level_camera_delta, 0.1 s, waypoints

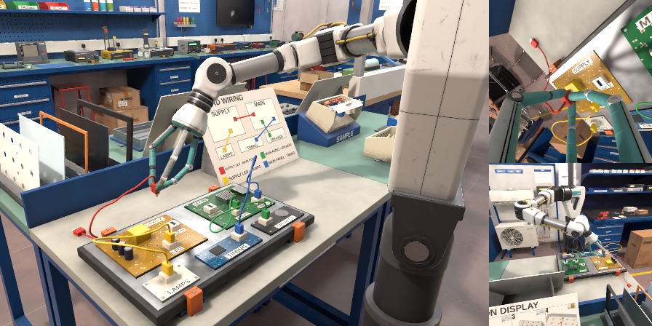R -191 378 799, -41 82 -40, 87 22 -44, 10, tips 0 -16 198, 3 1 196, -12 10 199. Base. Camera 1377, 1 37 93, 100 -2 0

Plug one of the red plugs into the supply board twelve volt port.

R532538489501486494498t499523491i497499499m526471483 B501500500
